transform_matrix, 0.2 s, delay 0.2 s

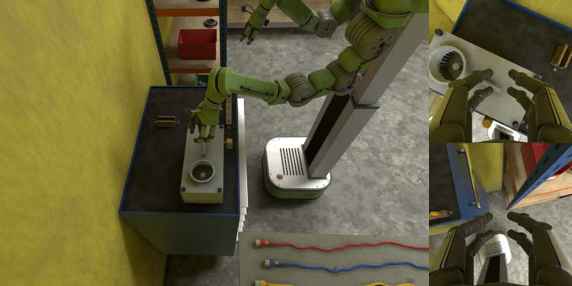R 431 -195 182, 39 -9 -91, -21 -98 1, 24, tips 18 -20 147, 18 20 147, -18 20 146, -18 -20 147. L 637 376 162, 37 16 -92, 39 -92 -1, 25, tips 18 21 147, 18 -21 147, -18 -21 146, -18 21 147. Base. Camera 542 920 926, 4 -55 -83, -100 -2 -3
right matrix: 0.895 -0.209 0.394 0.431 -0.188 -0.978 -0.092 -0.195 0.404 0.008 -0.915 0.182; gripper: 0.024; thumb: 0.018 -0.020 0.147; index: 0.018 0.020 0.147; middle: -0.018 0.020 0.146; ring: -0.018 -0.020 0.147
left matrix: 0.846 0.389 0.365 0.637 0.354 -0.921 0.162 0.376 0.400 -0.008 -0.917 0.162; gripper: 0.025; thumb: 0.018 0.021 0.147; index: 0.018 -0.021 0.147; middle: -0.018 -0.021 0.146; ring: -0.018 0.021 0.147
base: 0.000 0.000 0.000

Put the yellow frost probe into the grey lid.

right gripper: 0.023; middle: -0.018 0.020 0.147
left matrix: 0.904 0.200 0.377 0.607 0.184 -0.980 0.078 0.276 0.385 -0.002 -0.923 0.157; gripper: 0.026; index: 0.018 -0.020 0.147; ring: -0.018 0.022 0.147
